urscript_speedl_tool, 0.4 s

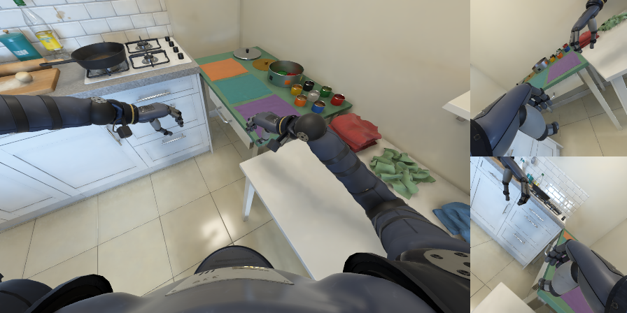R 72 419 415, -22 94 27, -60 -35 72, 35, tips 15 22 125, 21 72 126, 4 72 125, -12 72 121, -28 75 109. L -228 409 443, 27 94 22, -72 35 -60, 36, tips 15 -21 124, 21 -72 125, 4 -72 125, -13 -72 122, -28 -74 109. Base. Camera 562, 0 80 60, 100 0 0

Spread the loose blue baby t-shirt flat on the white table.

speedl(in_tool([0.000, 0.000, 0.000, 0.00, 0.00, 0.00]), a=5) # right
rq_move(160) # right
set_thumb([0.000, 0.000, 0.000]) # right
set_index([0.000, 0.000, 0.000]) # right
set_middle([0.000, 0.000, 0.000]) # right
set_ring([0.000, 0.000, 0.000]) # right
set_little([0.000, 0.000, 0.000]) # right
speedl(in_tool([0.000, 0.000, 0.000, 0.00, 0.00, 0.00]), a=5) # left
rq_move(159) # left
set_thumb([0.000, 0.000, 0.000]) # left
set_index([0.000, 0.000, 0.000]) # left
set_middle([0.000, 0.000, 0.000]) # left
set_ring([0.000, 0.000, 0.000]) # left
set_little([0.000, 0.000, 0.000]) # left
set_base([-0.106, 0.000, 0.005])
